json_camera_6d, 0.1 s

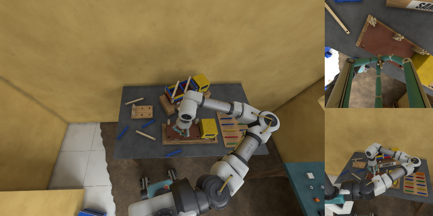R 122 153 894, 2 49 87, 100 -3 0, 9, tips 0 -7 198, 11 5 199, -11 5 199. Base. Camera 1811, 0 -49 -87
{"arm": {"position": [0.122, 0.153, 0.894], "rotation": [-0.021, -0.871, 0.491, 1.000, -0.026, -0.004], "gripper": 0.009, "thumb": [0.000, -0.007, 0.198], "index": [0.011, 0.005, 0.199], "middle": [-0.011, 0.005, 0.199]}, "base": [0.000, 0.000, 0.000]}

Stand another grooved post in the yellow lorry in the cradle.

{"arm": {"position": [0.187, 0.156, 0.891], "rotation": [-0.015, -0.868, 0.497, 1.000, -0.023, -0.011], "gripper": 0.000, "thumb": [0.000, -0.005, 0.197], "index": [-0.004, 0.002, 0.193], "middle": [0.005, 0.002, 0.193]}, "base": [0.000, 0.000, 0.000]}
